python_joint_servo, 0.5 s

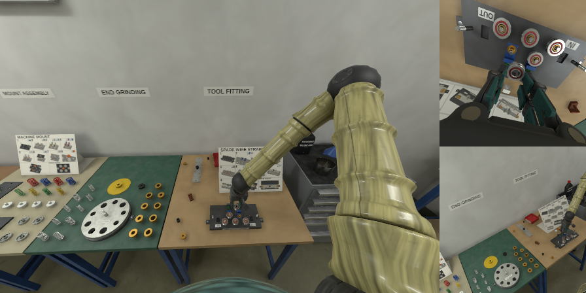R joints 124 36 20 131 -120 -40 -67, 563 -255 976, 21 -5 -98, 26 97 1, 32. Torso joints 833. Base. Head -17 36. Camera 134 -28 1698, 78 -24 -58, -29 -96 0
arm.servo_j([2.163, 0.630, 0.344, 2.294, -2.092, -0.696, -1.163])
arm.gripper.move(0.032)
torso.move(0.833)
base.move(0.000, 0.000, 0.000)
head.move(-0.299, 0.621)

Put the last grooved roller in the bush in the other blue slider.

arm.servo_j([2.144, 0.671, 0.320, 2.329, -2.182, -0.718, -1.117])
arm.gripper.move(0.023)
head.move(-0.296, 0.621)
